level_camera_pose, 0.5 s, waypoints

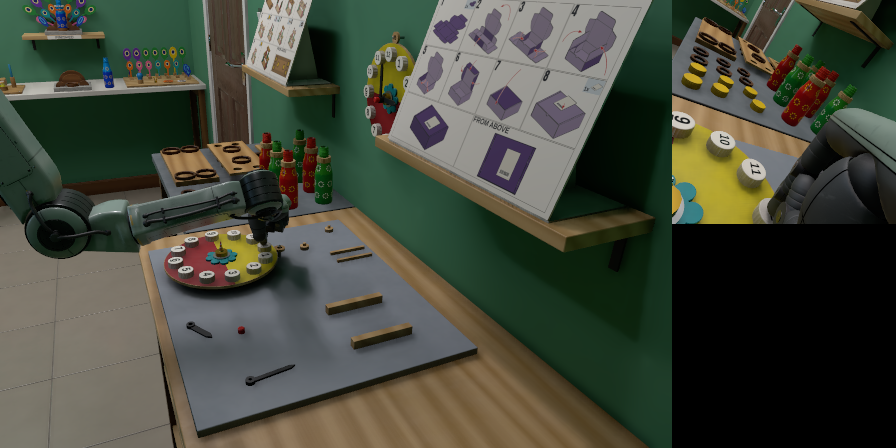R -153 543 1096, -5 96 27, 8 -27 96, 0, tips 27 53 97, 23 58 149, 8 52 90, -14 48 79. Base. Camera 610, 1 42 91, 100 -2 0
R462636524495596527508473596000t500500500i500500500m500500500r500500500 B500500500

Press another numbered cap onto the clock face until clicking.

R454633533495596527508474596000i500499500m500500501
